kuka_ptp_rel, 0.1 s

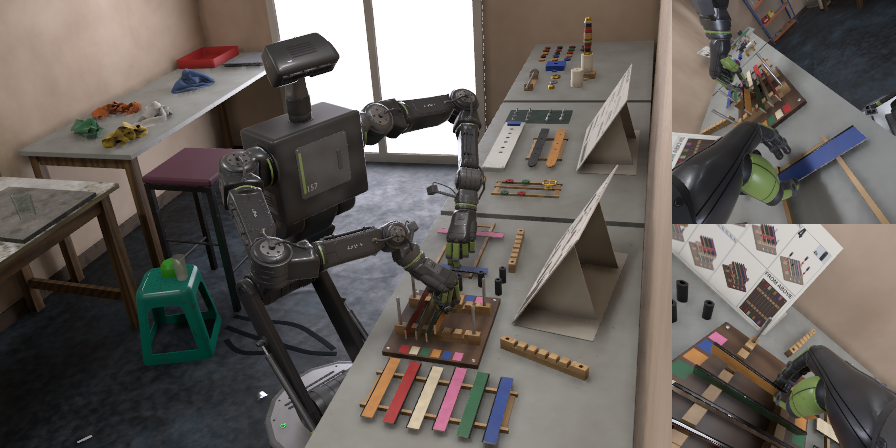R joints 72 23 -91 101 39 -61 59, 488 30 81, 3 2 -100, 86 50 4, 0, tips 15 38 125, 24 53 125, 6 52 126, -10 42 56, -22 42 51. L joints 39 84 -72 127 80 -32 -24, 313 254 43, 0 0 -100, -49 87 0, 35, tips 15 -22 125, 24 -72 125, 6 -72 125, -10 -40 66, -22 -39 60. Torso joints 420. Base. Camera 1526 -943 1051, -74 50 -45, 60 79 -13

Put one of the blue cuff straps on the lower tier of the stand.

R: PTP_REL {A1 -0.33, A2 -0.05, A3 -0.22, A4 -0.57, A5 -0.05, A6 0.77, A7 -0.63}
L: PTP_REL {A1 -0.73, A2 -0.55, A3 -0.49, A4 -1.29, A5 0.12, A6 0.97, A7 -1.20}
L: GRIP(35.1)
